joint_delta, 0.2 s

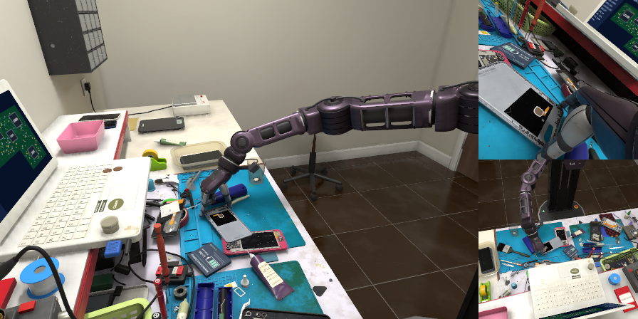R joints 77 45 -94 41 121 -40 -34, 647 -350 776, 3 10 -99, 96 28 6, 52, tips 12 -6 104, 12 80 106, 6 37 60, -8 33 54, -18 33 48. Torso joints 562. Camera 718 367 1281, -18 -88 -44, -98 21 -3

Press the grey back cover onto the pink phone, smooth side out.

R499499501499501500499485t500506501i500499500m500500499r500501498l500501498
